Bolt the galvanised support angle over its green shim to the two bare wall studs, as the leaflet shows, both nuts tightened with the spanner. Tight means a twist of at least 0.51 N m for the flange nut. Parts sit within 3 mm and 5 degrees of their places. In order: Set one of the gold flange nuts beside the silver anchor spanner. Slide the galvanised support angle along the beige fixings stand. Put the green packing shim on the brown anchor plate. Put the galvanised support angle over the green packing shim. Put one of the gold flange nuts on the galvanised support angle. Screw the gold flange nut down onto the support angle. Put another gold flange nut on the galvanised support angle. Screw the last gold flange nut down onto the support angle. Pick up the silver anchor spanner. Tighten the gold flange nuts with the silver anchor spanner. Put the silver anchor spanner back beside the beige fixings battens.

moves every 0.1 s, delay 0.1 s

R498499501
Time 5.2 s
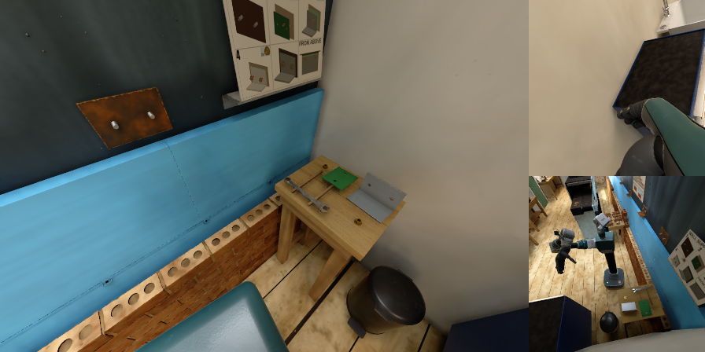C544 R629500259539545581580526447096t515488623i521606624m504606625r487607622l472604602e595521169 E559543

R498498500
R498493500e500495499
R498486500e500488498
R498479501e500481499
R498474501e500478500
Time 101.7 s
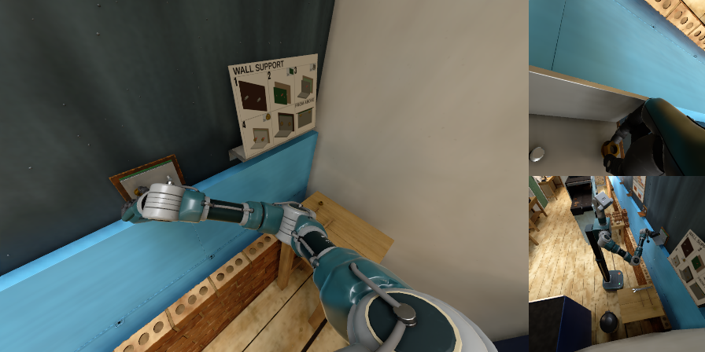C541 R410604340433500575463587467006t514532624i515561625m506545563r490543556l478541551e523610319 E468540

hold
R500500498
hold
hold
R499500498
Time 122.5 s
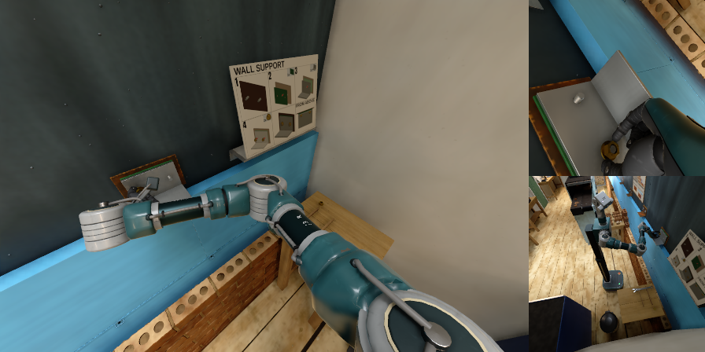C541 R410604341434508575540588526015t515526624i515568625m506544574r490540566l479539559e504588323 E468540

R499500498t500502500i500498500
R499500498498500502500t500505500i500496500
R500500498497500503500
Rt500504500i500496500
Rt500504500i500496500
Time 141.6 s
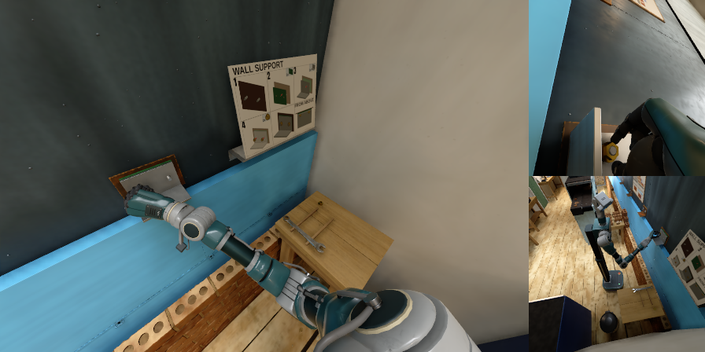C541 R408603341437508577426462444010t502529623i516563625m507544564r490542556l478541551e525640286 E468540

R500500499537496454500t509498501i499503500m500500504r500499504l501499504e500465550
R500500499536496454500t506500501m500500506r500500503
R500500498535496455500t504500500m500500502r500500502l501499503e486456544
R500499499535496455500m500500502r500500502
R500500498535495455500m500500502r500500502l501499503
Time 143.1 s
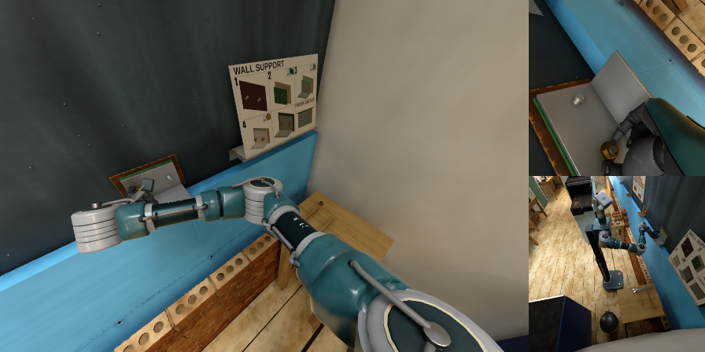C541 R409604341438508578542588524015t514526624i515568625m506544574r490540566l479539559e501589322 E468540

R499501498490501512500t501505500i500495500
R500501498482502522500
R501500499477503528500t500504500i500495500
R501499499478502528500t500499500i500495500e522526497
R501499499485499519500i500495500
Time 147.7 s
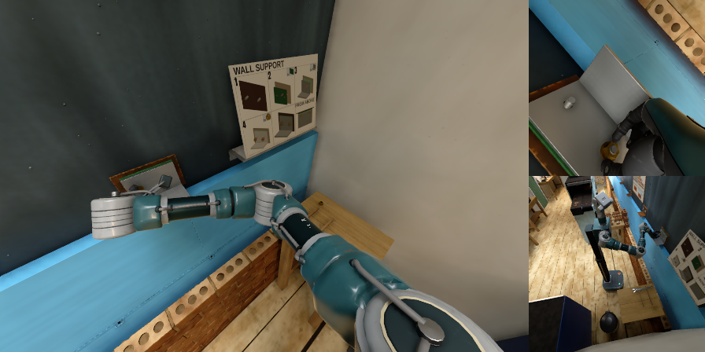C541 R409604341434507574537590524015t515526624i515568625m506543574r490540566l478539560e504589323 E468540

hold
hold
R499501497498500502500t500502500i500497500
R499501497497500503500t500505500i500495500
Ri500495500
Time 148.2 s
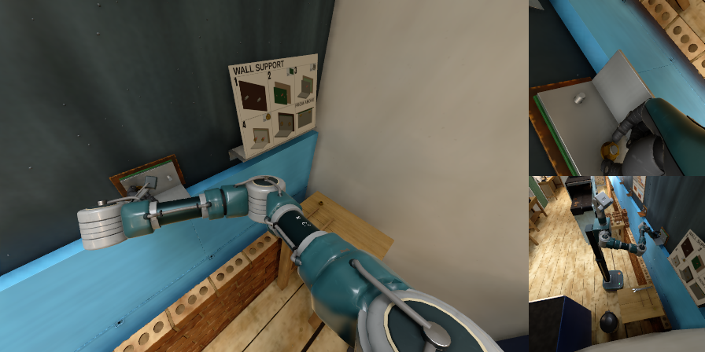C541 R409604342434508575540588525014t515526624i515567625m506543574r490540566l478539560e503589323 E468540

R500499498499500501500t500504500i500495500
R500500498499500501500t499499500i500495500
Ri500495500
Rt500506498i501495498
R499499499498500503500t501516496i502486495m500500497r500500498l501500498
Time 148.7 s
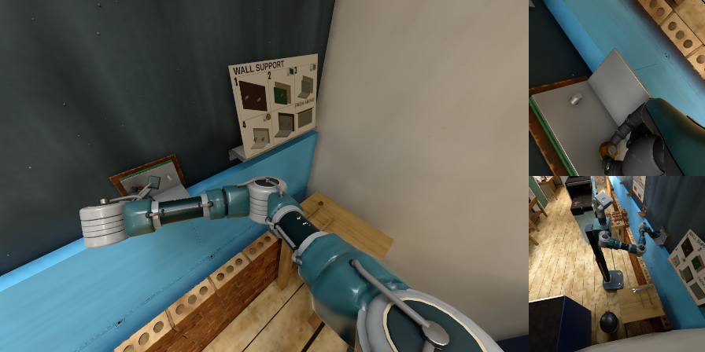C541 R409604341434509575538590522009t515528625i515561626m506543574r490540566l478539560e504590323 E468540

R499499498486502517500t502525492i504478490r500500497
R500499498472503532500t502525491i504476489m500500497l501501497
R500500498464504541500t503524491i505475489m500500497r500500497
R500500498463504542500i504476489m500500497r500500497l501500498e532541490
R500499498463504542500t507524491m500500497l500500498
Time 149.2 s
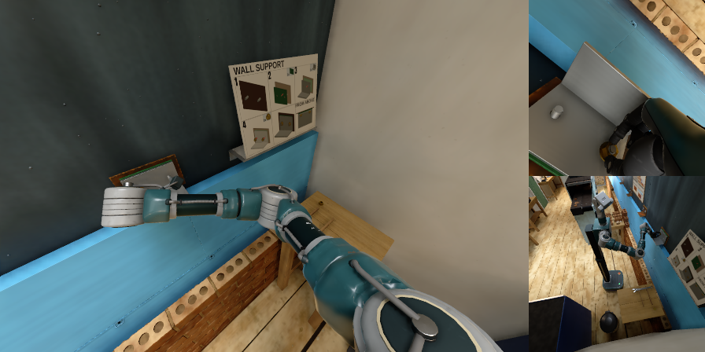C541 R409604341434509575502599490005t512532624i518559625m506543571r490540563l479540557e512598322 E468540

R499499498463504543500i504477490m500500497r500500497l500500498
R499499498463505543500
R500500498463505543500m500500497r500501497l500501498e522546467
R500500498464504542500
R500500498464504543500t508524491i501476489m500500497r500501498l500501498e510543456
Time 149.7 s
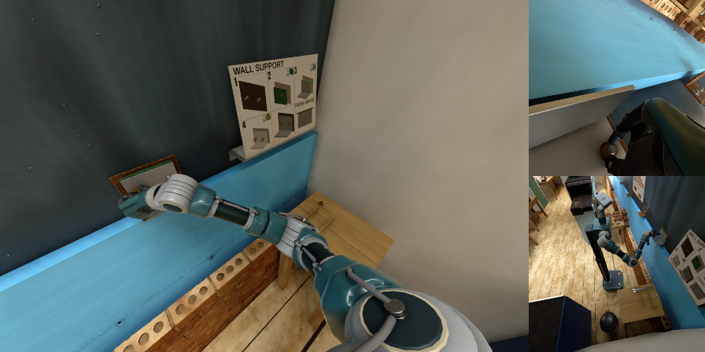C541 R408604341434509575434540437004t512532624i519559625m506544566r490541559l478541553e527624307 E468540

R500500498464505543500
R500501498463505543500t510524491m500501498r500501498l500501498
R500500498463505543500
R500501498463505543500
R499501498463505542500t509525490i502477490r499502499
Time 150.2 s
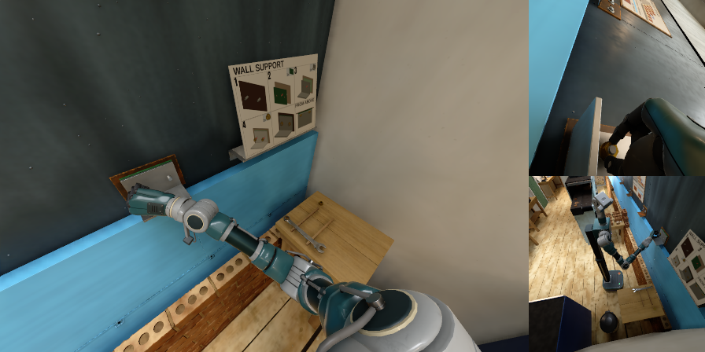C541 R408603341434509574431454444005t514531624i518559625m506544563r490542556l478542551e528637291 E468540

R500502498466505539500e493503493
R499502498478504526500
R499502497491502511500
R498502497t502525491i504478491m500501500
hold
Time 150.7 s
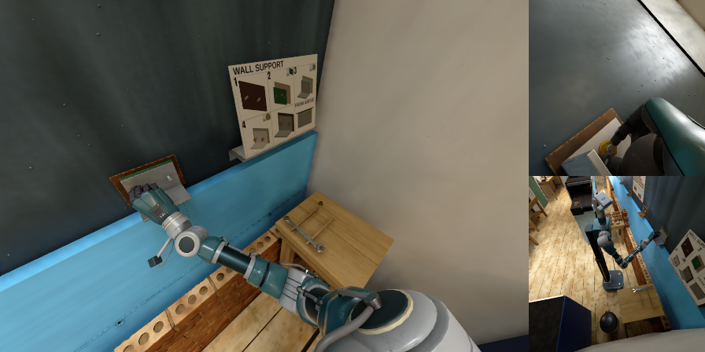C541 R409603342434508575467407481005t520532624i516559625m506545563r489543555l478542551e526639287 E468540

Rt500519494i503482493
Rt500506498i500493498m500499500
R497501497503499496500t500499500i499500500
R497501497515498482500t501498500i500501500
R497500497529497467500t501498500i500501500
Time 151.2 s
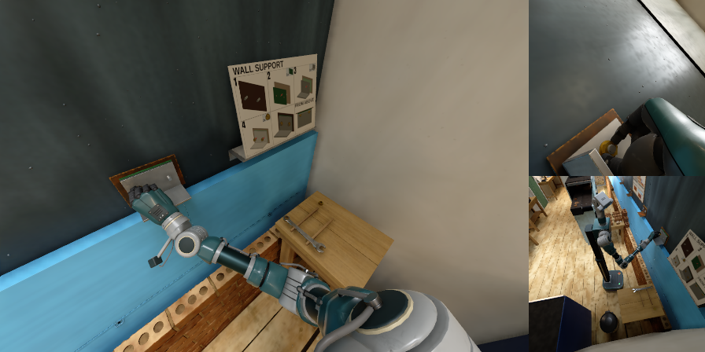C541 R408603342434508575464409478008t519531624i515562626m507544563r489543555l478542551e526639287 E468540

R498499498536495459500t500497500i500501499
R499500497538495456500t499495500i500504499m500500502r500499501l500499501
R500499498538495456500t497496500i500505500m500499505r500499502
R501499499538496457500t496498500m500499504r500498506l501498505e500475538
R501500500537496457500m500500507r500499504l501499503
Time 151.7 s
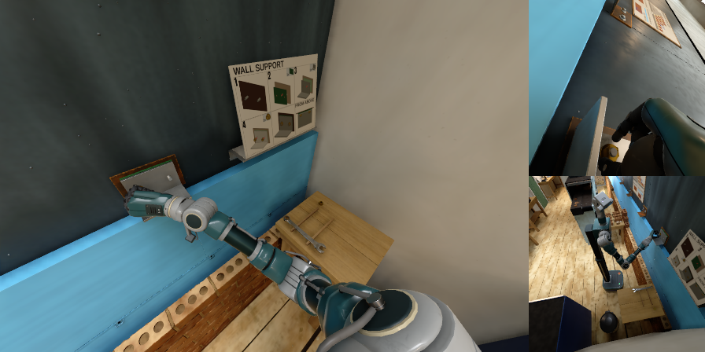C541 R408603341434508575425483436015t518525624i515567625m507543566r490542557l478541552e527636292 E468540

R500501498537496456500t498501500m500500505r500498507l501499506e493462545
R499500498537495456500m500500505r500499505
R499500498537495456500r500499505l501499504
R500500499536496457500t499500500m500500502l500500502e476455531
R500500498536496457500m500501502l500500501
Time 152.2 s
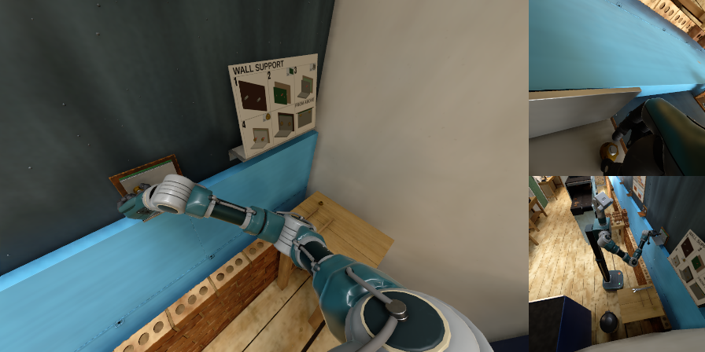C541 R408604341434507575454575452014t516526624i515568626m507543573r490540566l479539559e523617314 E468540

R500500498537496457500
R500499498537496456500
R500500499537496457500
R500500498534497460500
R500500498522498474500e480483498
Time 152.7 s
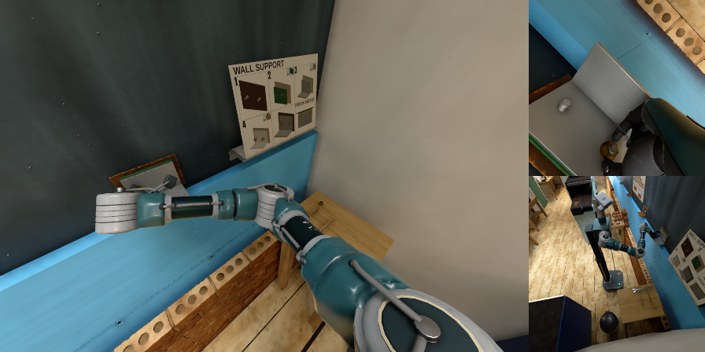C541 R409604342433507574526596513015t515526624i515568626m507544574r490540566l478539559e508595323 E468540

R500500498508500489500
hold
R500500498
R499500498498500502500t500503500i500496500
R499500498491501511500t500505500i500494500
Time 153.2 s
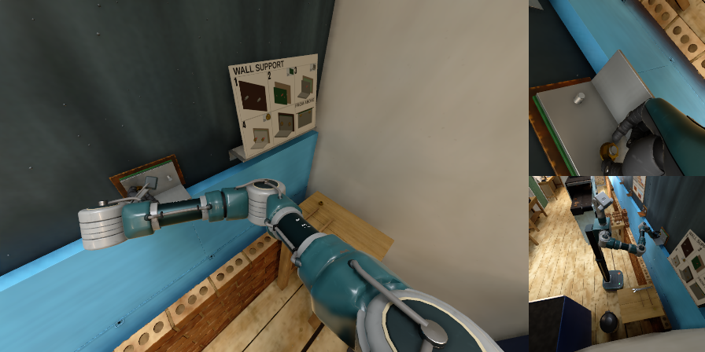C541 R409604342434509575540588525015t515526624i515568626m507544574r490540566l478539559e503591322 E468540

R499500498484502519500i500494500
R500499498486504516500t500505500i500494500
R500499498494505507500t500499500i500494500
hold
Rt501507498i501492497m500500499r500500499
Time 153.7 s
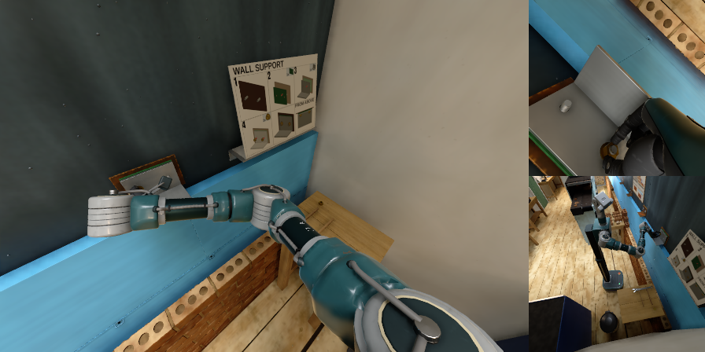C541 R409604341437509577523597508009t515528625i515560627m507544574r490540566l478539559e505595321 E468540

R499499499500500500500t501515496i502487495m500500497r500500497l501500497
R500499499497500503500t502519494i503482492
R500499498486502518500m500500497r500500497
R499500498473504534500t502517495m500500497r500500497l501500498
R499500498465504543500i503483494m500500497l501501498
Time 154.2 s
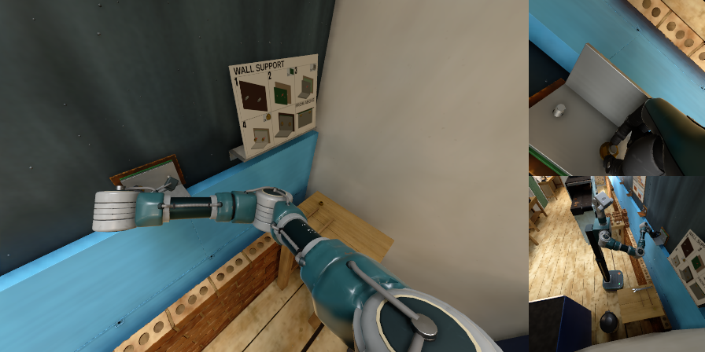C541 R409604341437509578507600495006t514531624i516559625m507544571r490540563l479539557e507597321 E468540

R500499498464504545500m500500497r500500497l500500498
R500499498464505545500m500500497r500501497l500500498e530547476
R499499498464505545500
R499499498465505546500t505517495m500500497r500501497l500501498
R500499498465505546500e516546457
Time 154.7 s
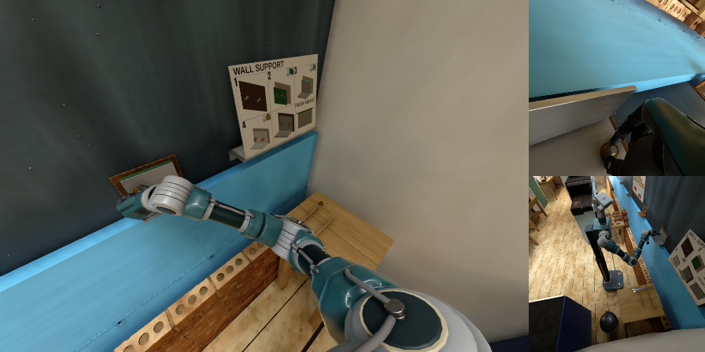C541 R408604341438510577433545441006t513531624i516559626m507544566r490540558l479540553e524623308 E468540

R500500498465504546500m500500497r500501498l500501498
R500500499465505546500e506533457
R500500499465505545500
R500500499464505545500t505518494m500501499r500502499l500501499
R500500499464505546500
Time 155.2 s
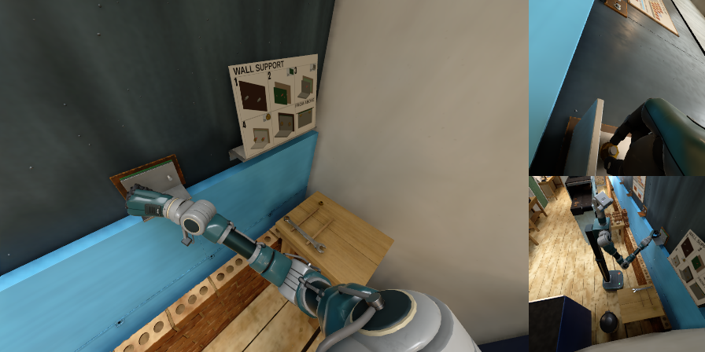C541 R408603342437509577428457446006t513530624i516559625m507544563r490541557l478541551e526637291 E468540

R500501499467506543500
R501501499479504528500t509519494i502484494e490505484
R501501499491502511500
Rt513518495
hold
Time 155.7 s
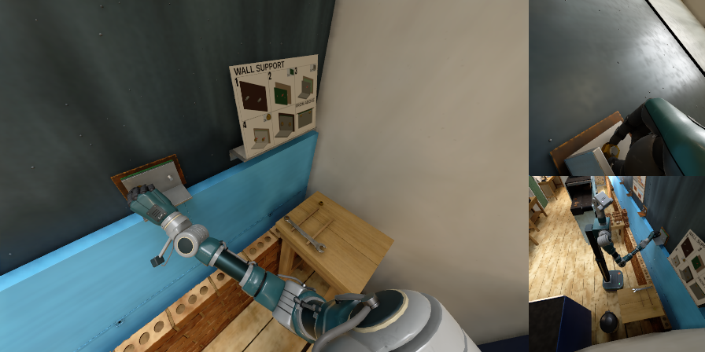C540 R408603342437509577459412476006t509531624i517559626m507545563r490543556l478542551e523642280 E468540

Rt510514497i501488496
R500500500t503505499i500496499
R500500500503500497500t499499500i500500499
R500500500515499482500t499498500i500501500
R499499500528497466500t500498500i500501500
R499499499535496457500t500497500i500501500e509489528
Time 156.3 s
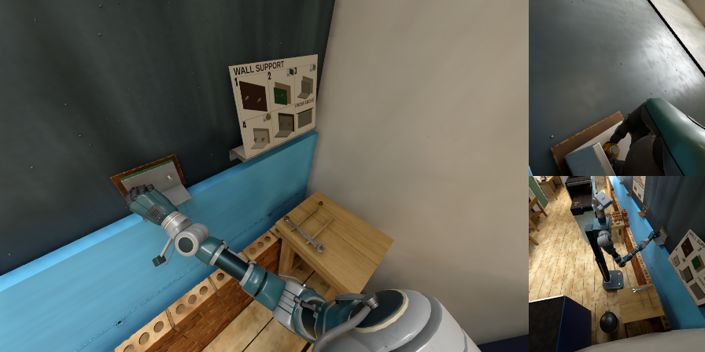C540 R408604342437509577451418469009t509530624i517562626m507545563r490543556l478542551e523642281 E468540

R499500498536495455500t501494500i499506500m500499502r500499501l500499501
R498501498536495454500t504497500i499506499m500499505r500499502e505476543
R498501498537495453500t505499500m499500506r500498506l501498505
R499501498536495454500m499500506r500499504l501499504e496461549
R500500499536496455500t502500500i499500500m500500502r500498504l501499506
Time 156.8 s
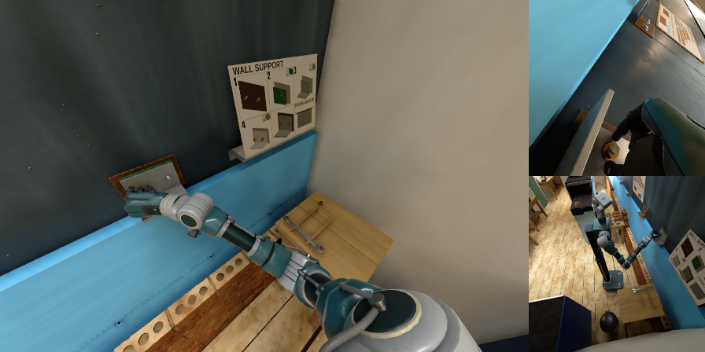C541 R408604341437508578422503437016t512526624i516568625m507544567r490542558l478540552e526632298 E468540

R500499498535496455500t502500500m500500502r500498503
R500499498535496455500m500500502r500499503l500499504e477453535
R500500498535496455500i500499500l500500502
R500500498535496455500m500500502r500500502
R501499499535496455500m500500502r500500502
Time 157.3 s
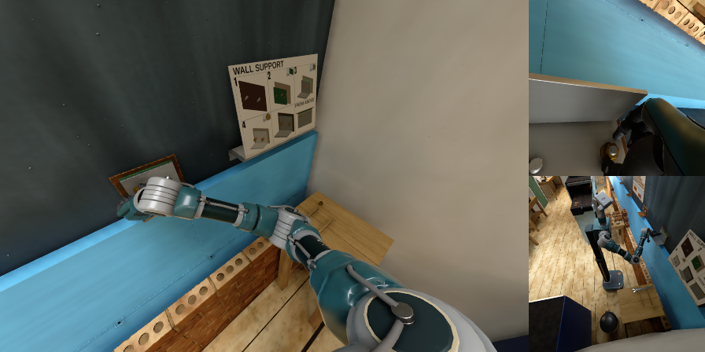C541 R408604341437507577465587464016t515526624i515569625m506544571r490539564l478539559e517610318 E468540

R500500499534496455500
R500500498535496455500m500500502r500501501
R500500498533497458500
R500499498521498473500
R499500498508500489500m500500501
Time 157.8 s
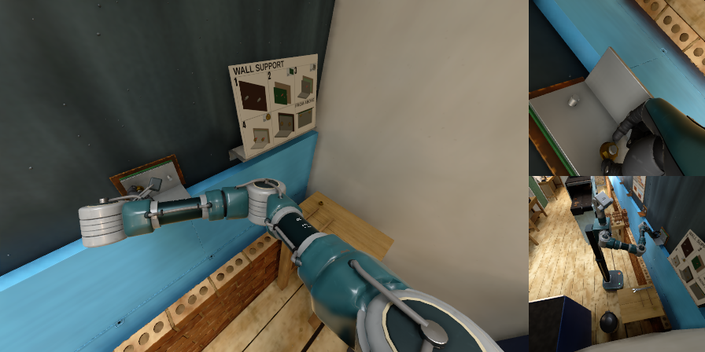C541 R409604342437507577540588524015t515526624i515568625m506544574r490540566l479539560e502589322 E468540

hold
hold
R510497487t500497501i500502500
R521493476499500501500e510506503
R533485474497501504500e518507506
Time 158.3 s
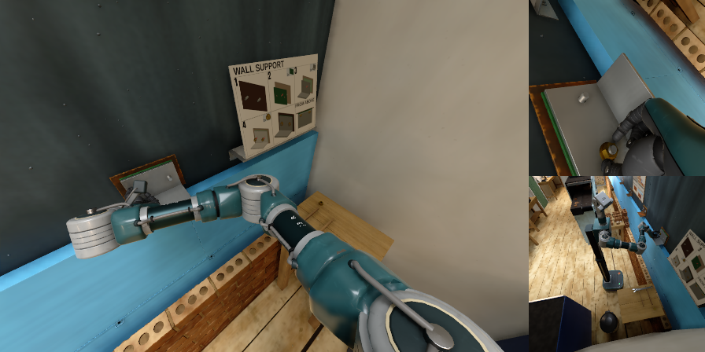C541 R412603339437508578548582531017t515525624i515569625m506544575r490540566l479539560e502588322 E468540

R541479483494502508500t500499500
R549480502489505515500
R555487519485507521500
R559491529482510524500
R560492530481511524500
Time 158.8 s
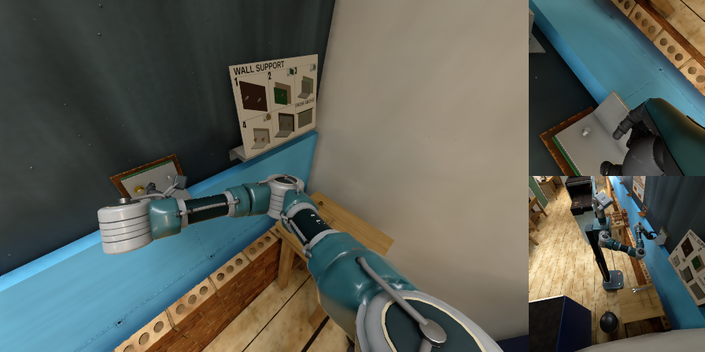C541 R432596337440508580533593515019t515523625i515570625m506544575r490540566l479539560e518591327 E468540

R558493528481512523500
R556496527481513522500e566512491
R555499526482515521500
R554502526482516520500
R552505525482518518500
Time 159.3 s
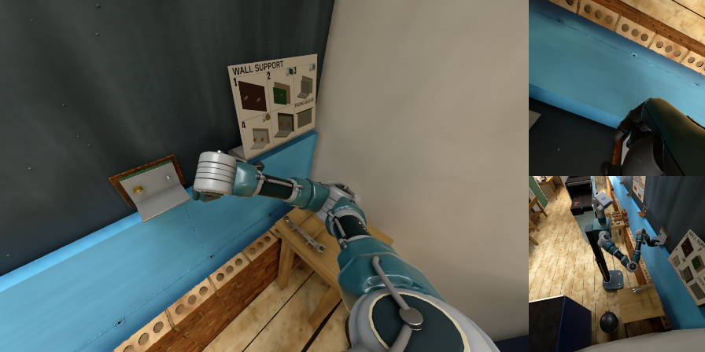C541 R464594354457517589488596476019t515523625i515570625m506544575r490540566l479539560e558598323 E468540

R550508524483520517500
R547512522484522516500
R544515520485523516500
R541518519486524515500e532502480
R539521518487525515500e528503480
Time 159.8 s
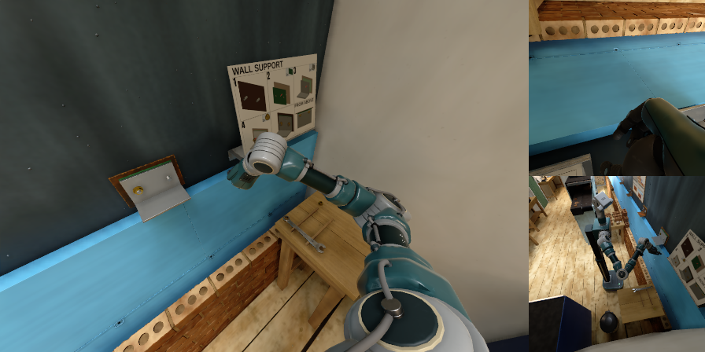C541 R488600365481533592453580462019t515523625i515570625m506544575r490540566l479539560e575597316 E468540

R537524517488526514500e524503481
R536526516490527514500e521503481
R533527515491527514500
R532528514492527514500
R531528514492528514500
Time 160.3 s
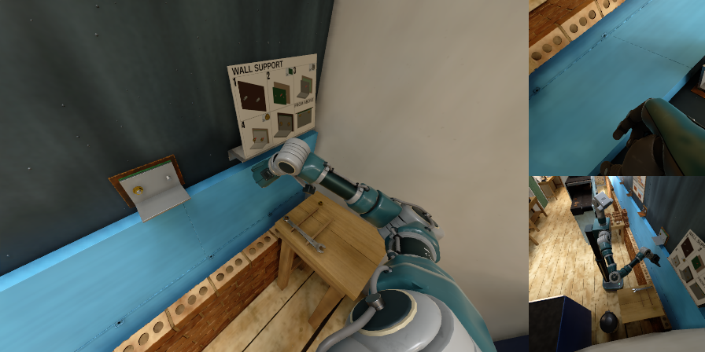C541 R508613375512551585420556478019t515523625i515570625m506544575r490540566l479539560e587599306 E468540

R530529514493528514500
R529530514494528514500
R529530514494527514500
R529530514494527515500e498521485
R529530514495527515500
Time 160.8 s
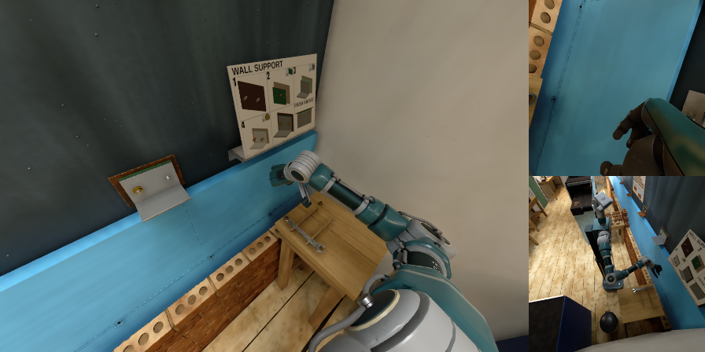C541 R526631383536569563407531519019t515523625i515570625m506544575r490540566l479539560e590607297 E468540

R529530514495528515500
R530528515496528515500
R531528515496527516500
R531527515496527516500
R532527516496527516500
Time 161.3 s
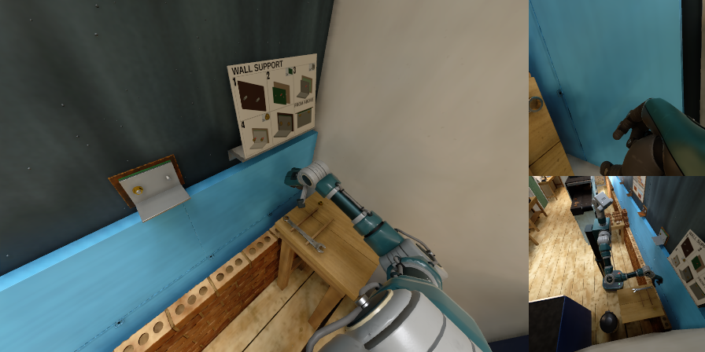C541 R542647390539585536421510561019t515523625i515570625m506544575r490540566l479539560e585617291 E468540

R532526517496527516500
R533525517496527516500
R534524517496527516500
R535524518496527516500
R536524518496527515500
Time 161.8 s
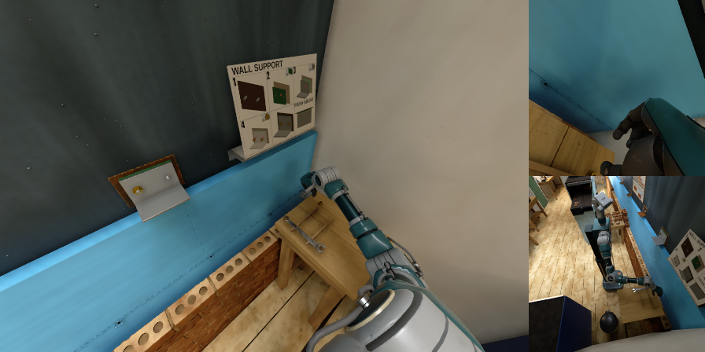C541 R557659397527595515453499589019t515523625i515570625m506544575r490540566l479539560e579622291 E468540

R537523519497527515500
R536524518497527514500
R530530515497523512500
R522534511498518508500
R512525505500510504500
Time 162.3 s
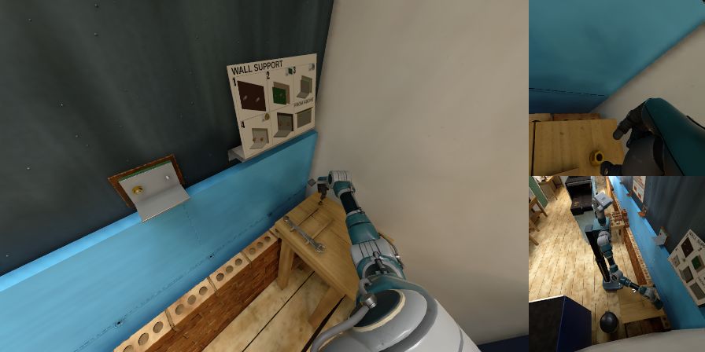C541 R574674406504600500499500600019t515523625i515570625m506544575r490540566l479539560e571622300 E468540

hold
hold
hold
hold
hold
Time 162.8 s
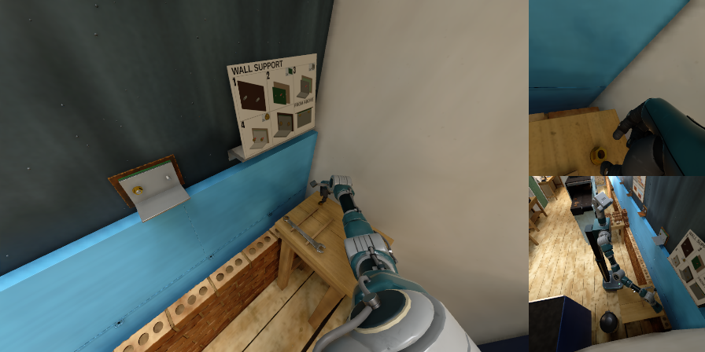C541 R577680408500600500507500600019t515523625i515570625m506544575r490540566l479539560e568621302 E468540

R500498499
R500497499
R500497499500500500500
hold
hold
R499509497500498500500
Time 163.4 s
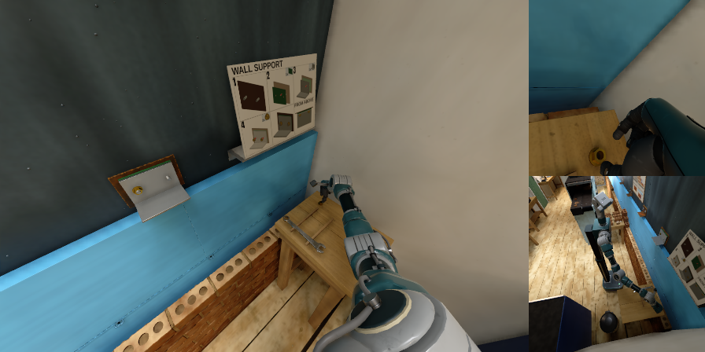C541 R577680408500600499507501600019t515523625i515570625m506544575r490540566l479539560e568620302 E468540

R498518496500497500500
R498521496
R499515498
R500508498
R499502498
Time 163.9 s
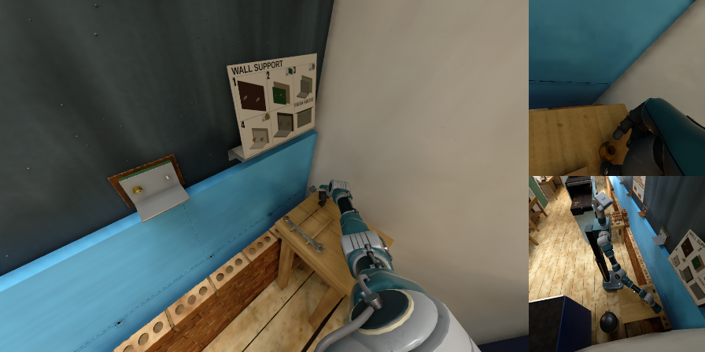C541 R577688408500600499505501600019t515523625i515570625m506544575r490540566l479539560e566620304 E468540

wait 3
Rt500504500i500498500
Rt500506500i500495500
R500499498t500506500
Rt500505500i500495500
Rt500505500i500495500
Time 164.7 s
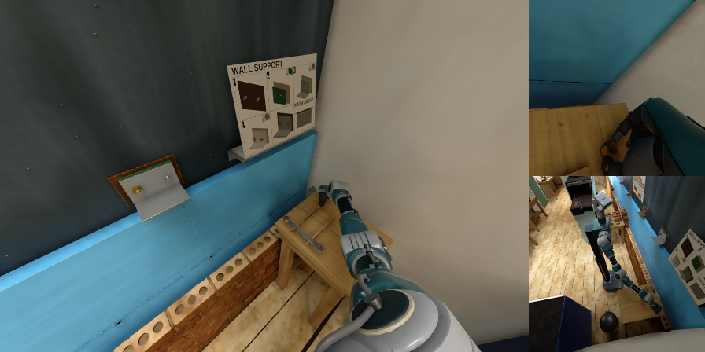C541 R577688408500600499505501600012t515528625i515566625m506544575r490540566l479539560e565620304 E468540

Rt500505500i500495500
Rt500506500i501495500
Rt500503499i500497499
Rt500509497i501493497m500500498r500500498l500500499
Rt501514495i502488495m500500497r500500497l501500497
R499498498t501516495i502486496
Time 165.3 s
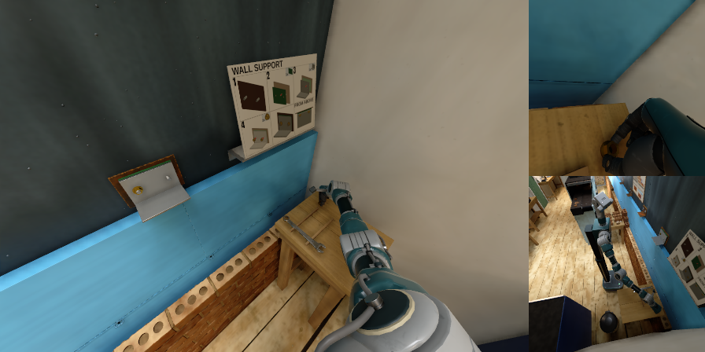C541 R577688408500600499505501600007t515531625i515562625m506544574r490540566l479539559e565620304 E468540

R499494498m500500497r500500497
R499487498t501514496i502486496m500500497r500500497l500500498
R500473498m500500497l500500498
R500465498m500500497r499500497l500500498
R500473498m500500497l500501498
